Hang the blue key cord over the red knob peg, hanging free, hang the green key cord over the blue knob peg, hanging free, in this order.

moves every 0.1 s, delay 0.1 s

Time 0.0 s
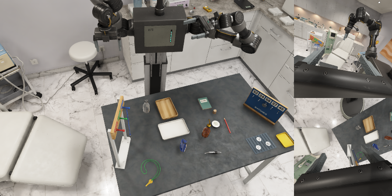C552 R446693484500600500600500506110e422633542 L554676506404507472471486595110e663717530

hold
B503500496
B510500485
B520499470
R498501496 L498501495 B530499455
R496503494 B539498443
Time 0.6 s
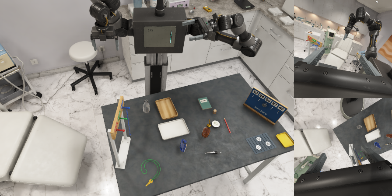C552 R441692484500600499600500501110e420632542 L550676500403507477476486596110e661717520

B545497434
B550497426
R498500501 L497500500 B552497425
B553496423
B550496424
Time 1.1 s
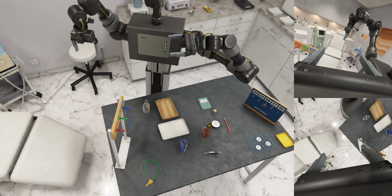C552 R414693481500600500597500476110e409633544 L523676469400507502501486599110e638717466

B545497434
R499500501 B539498445
B530498457
B520499470
L505498505 B511499485
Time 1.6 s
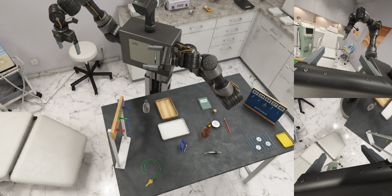C552 R390693484500600500590500457110e399633548 L495676450403507522521485597110e606717421

R504498503
hold
hold
hold
hold
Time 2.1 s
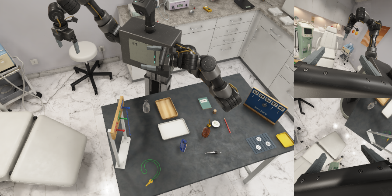C552 R390693485500600500590500456110e398633547 L495676450403507523522486596110e601717416

hold
hold
hold
hold
L501500500
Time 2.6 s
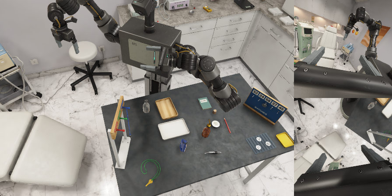C552 R390693485500600500590500455110e398633548 L494676450403507523522486596110e601717416

L499502498500499499494
L496507494500498497500
L494514488500495494482
L491523480499492490500
L489530473499489487483
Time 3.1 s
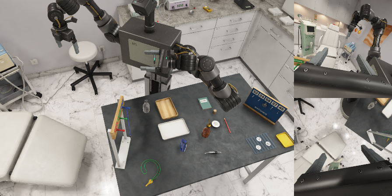C552 R390693485500600500589500455110e398633548 L492681445403515517515485598090e601715415

L488533469499487486500
L487536468499486485481
L488536470499486485500
L489538472499487485480e483484495
L490540475498487485500e486480497
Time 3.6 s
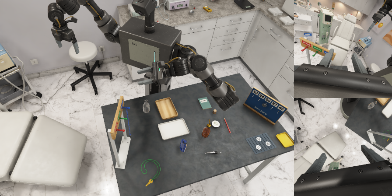C552 R390693485500600500589500455110e398633548 L487697432407536498492485599050e596710413

L491544478498486484487e488474498
L493547484499486484500e487472498
L494551490499486485490e482469499
L495556497499487485500e476467499
L496555502499488487493e470467499
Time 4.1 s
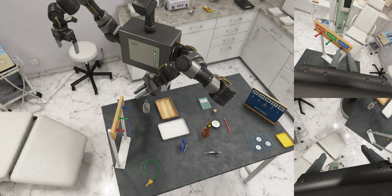C552 R390693485500600500590500455110e398633548 L483721423422558477467493594020e589699412

L495549504499490489500e465471498
L494542502499493491500e466477499
L490533499500496494500e471488498
L488525497500498497500e478495498
L489518496e484498499
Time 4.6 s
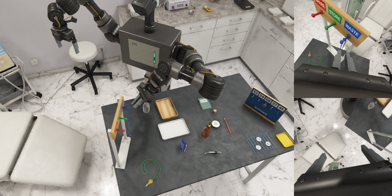C552 R390693485500600500589500455110e398633548 L479742423436569467454500589013e574687411

L492512497
L496505498
hold
hold
hold
L495500499
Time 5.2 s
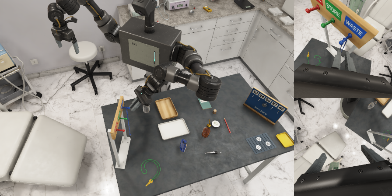C552 R390693485500600500590500455110e398633548 L476747422436569467454500589013e569687410

L490501497500499500500
L488501496
L489501495
L490500496
L492500496
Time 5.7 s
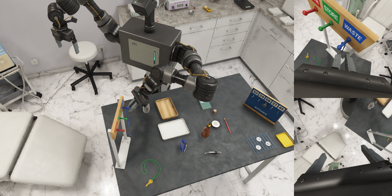C552 R390693485500600500589500455110e398633548 L472747421437570466453500588013e565688410

hold
hold
hold
L500499500500500500487
hold
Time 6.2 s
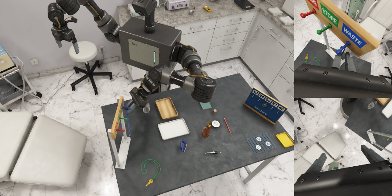C552 R390693485500600500590500455110e398633548 L470747420436570466453500588013e564689410

hold
hold
hold
hold
hold
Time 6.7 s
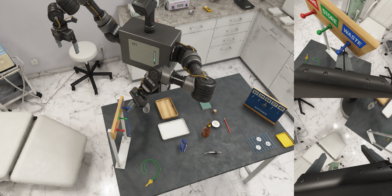C552 R390693485500600500590500455110e398633548 L470747420437570466453500588002e564689410

L502498504
L504495507
L506489511
L508484513501499500500
L507478509503497500500
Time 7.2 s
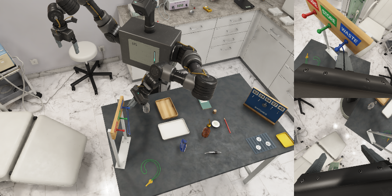C552 R390693485500600500590500455110e398633548 L472744423436569466453500588002e564686410

L506474503505494499500
L511476497507492498500
L519481494508491498500
L527488490509490498500
L529492486509490499500e531497507
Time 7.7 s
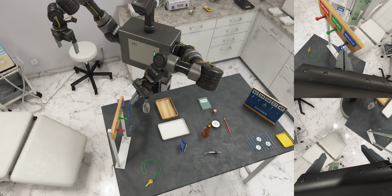C552 R390693485500600500589500455110e398633548 L479733422443575467441491581002e572675416

L522496473510489498500
L511499462511488498500
L502502455511488498500e504508498
L497502454509489498500e499500500
L496502456508490498500e493497500
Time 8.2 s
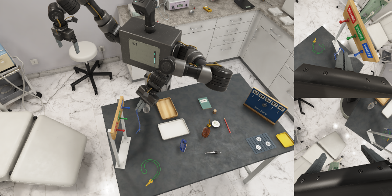C552 R390693485500600500590500455110e398632548 L485732407450582470428480566002e579678416

L496500461507490499500e489499498
L497501463507490499500
L496501465506491499500
L492502471505493499500
L488502479504495499500
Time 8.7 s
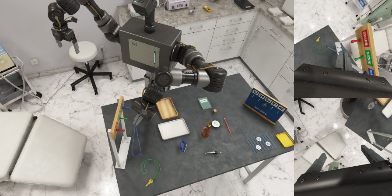C552 R390693485500600500590500455110e398633548 L484733387457586474418475551002e574678415

L485502490
L485500499
L491499502
L497499502
hold
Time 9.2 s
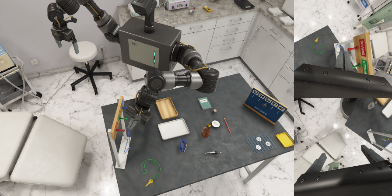C552 R390693485500600500590500455110e398633548 L477733384459587475416474548002e566678414

hold
hold
hold
hold
hold
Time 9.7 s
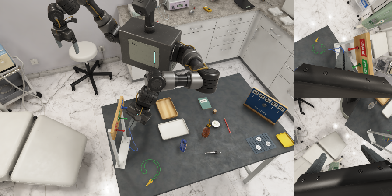C552 R390693485500600500590500455110e398633548 L478734383458587475416474548002e566678414

hold
hold
hold
hold
hold
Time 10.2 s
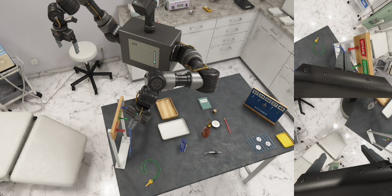C552 R390693485500600500590500455110e398633548 L478734384458587475416474548002e566678414

hold
hold
hold
hold
hold
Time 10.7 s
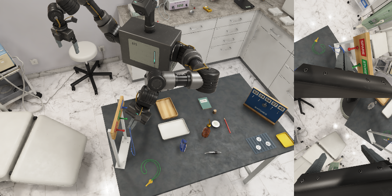C552 R390693485500600500590500455110e398633548 L478733384458587475416474548002e566678414

hold
hold
hold
hold
hold
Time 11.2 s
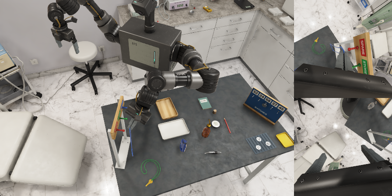C552 R390693485500600500590500455110e398633548 L478733384458587475416474548002e566678414

hold
hold
hold
hold
hold
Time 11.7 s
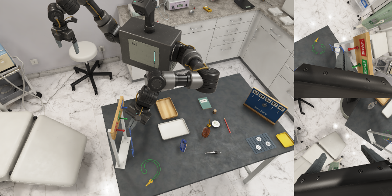C552 R390693485500600500590500455110e398633548 L478734384458587475416474548002e566678414

hold
hold
hold
hold
hold
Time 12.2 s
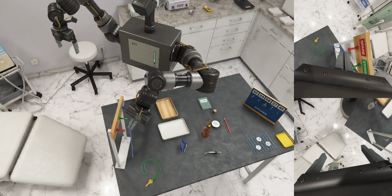C552 R390693485500600500590500455110e398633548 L478734384458587475416474548002e566678414

hold
L495499501
L490499501
L485500502
L483500502
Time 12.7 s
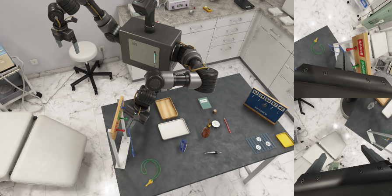C552 R390693485500600500590500455110e398633548 L475733384459587475416474548002e564678414

L482500502
L483500502
L486502504500499500500
L489504507
L494506508
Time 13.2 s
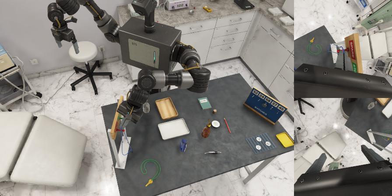C552 R390693485500600500590500455110e398633548 L467734385459588475416474547002e556677414

L497507508
hold
hold
L501500500
hold
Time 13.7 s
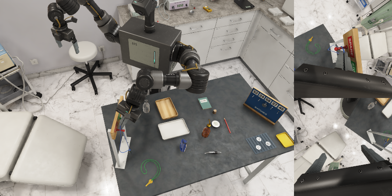C552 R390693485500600500590500455110e398633548 L466736388459587475416474547002e555678413

hold
hold
hold
hold
hold
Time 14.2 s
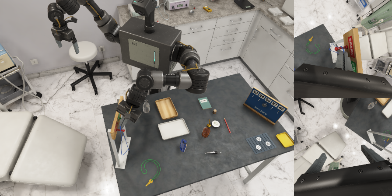C552 R390693485500600500590500455110e398633548 L466736388459587475416474547002e555678413

hold
hold
hold
hold
hold
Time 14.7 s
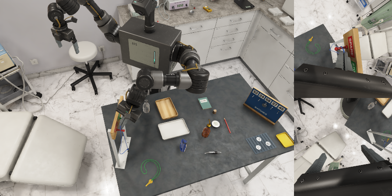C552 R390693485500600500590500455110e398633548 L466736388459587475416474547002e555678413

hold
hold
hold
hold
hold
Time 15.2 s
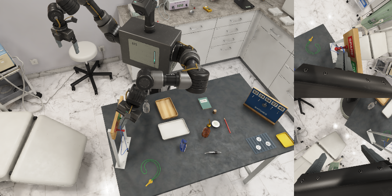C552 R390693485500600500590500455110e398633548 L466736388459587475416474547002e555678413

hold
hold
hold
hold
hold
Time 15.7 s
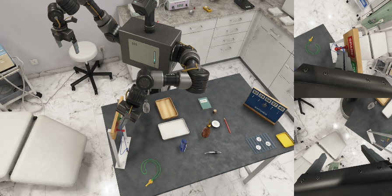C552 R390693485500600500590500455110e398633548 L466736388459587475416474547002e555678413

hold
hold
hold
hold
hold
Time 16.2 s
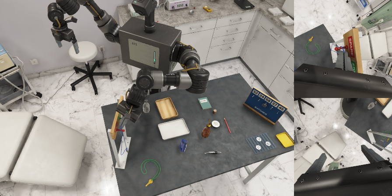C552 R390693485500600500590500455110e398633548 L466736388459587475416474547002e555678413

hold
hold
hold
L500499501500500500510
L500500501500500500508
hold
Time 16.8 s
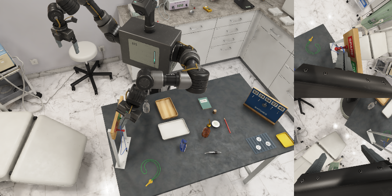C552 R390693485500600500590500455110e398633548 L466736388459588475416474547002e555678413

L500500500
hold
hold
hold
hold
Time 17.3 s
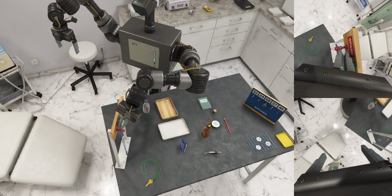C552 R390693485500600500590500455110e398633548 L466736388459588475416474547009e555678413

L503496503
L508492506
L518491507501499499500e516491504
L528495506502497499503e523490505
L541502502504493498500e532492505
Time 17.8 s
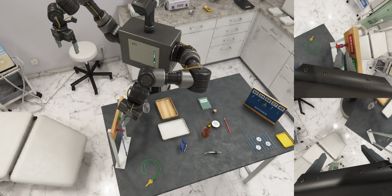C552 R390693485500600500590500455110e398633548 L469734390459588475415474547009e558676414

L548510498505490497504e535494506
L546523493506488496500e529502502
L537537489506488496500e518514496
L522547485506488496500e505522491
L511553483506488496500e494527488
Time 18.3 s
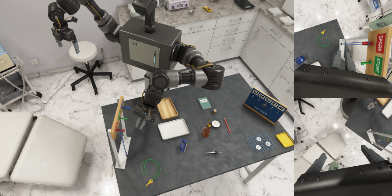C552 R390693485500600500590500455110e398633548 L491744387468592476407475528013e572679414

L505554483506488496500e489526488
L504554484506489497500
L505553485505489497500
L505553486505488497500
L503554486505487496500
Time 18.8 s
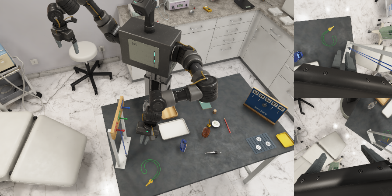C552 R390693485500600500590500455110e398633548 L493768380478595480403479508013e567690409

L500554487506487496500
L499555488506487496500
L498554489506486496500
L496554491506486496500e469532498
L495554492506485496500
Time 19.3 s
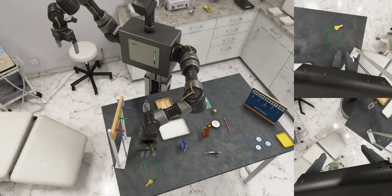C552 R390693485500600500590500455110e398633548 L494796373488598487402486484013e555707406

L494554493507485496500
L493553494507484496500
L493550494506486496500
L493546495505488497500
L495538497503492498500
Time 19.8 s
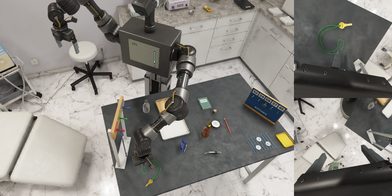C552 R390693485500600500589500455110e398633548 L491823370498600497409497458013e534727409

L498532499501496499500
L500524500
L500517500
L499509499
hold
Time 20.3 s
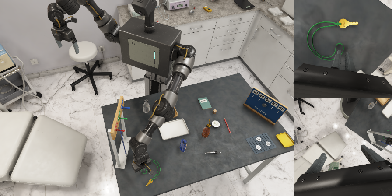C552 R390693485500600500590500455110e398633548 L490838369500600500413500451013e521741416

hold
hold
hold
L501500500
L501502499500499500500
L501504499
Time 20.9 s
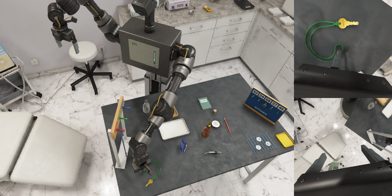C552 R390693485500600500590500455110e398633548 L490839369500600500413500451013e520742417

L501506500500499500500
L501506500
L501506500500499500500
L501506500
L500506500
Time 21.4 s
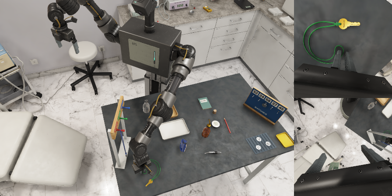C552 R390693485500600500589500455110e398633548 L490842369500600500413500450013e517746419

L500505500
L500505500
L500500500
hold
hold
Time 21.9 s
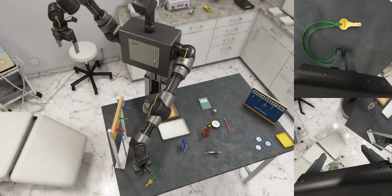C552 R390693485500600500590500455110e398633548 L490842369500600500413500450013e516747420

hold
hold
hold
hold
L500501500500500500487
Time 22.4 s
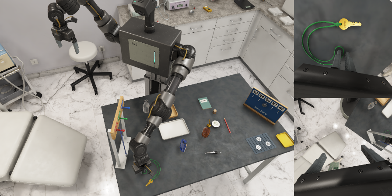C552 R390693485500600500589500455110e398633548 L490842369500600500414500450013e517746420

hold
hold
hold
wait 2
L500494500499501500500
L500486500499502500500
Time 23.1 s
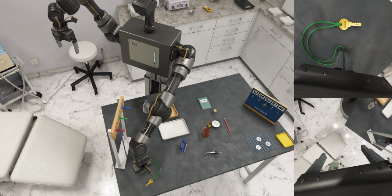C552 R390693485500600500590500455110e398633548 L491842369500600500414500450001e517746420

L501472497498504501500
L503461497497506502500
L508450493495508502500
L512445492494510503500
L514443491494511503500
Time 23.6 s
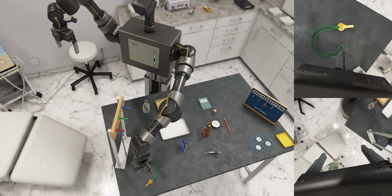C552 R390693485500600500590500455110e398633548 L492825367498600494409495459001e537728408

L515444491494511503500
L514444490494510503500
L515444489494510503500e534459498
L514444490494510503500e531460501
L514444491494510503500e530464503
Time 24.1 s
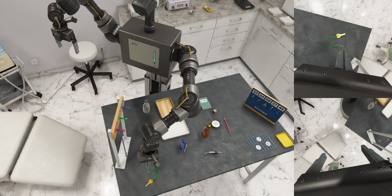C552 R390693485500600500590500455110e398633548 L499797362490598484404486477001e556708406

L512443493494510503500
L510442495494511502500
L506441499494511502500
L502441502494510503500
L500441506494510503500
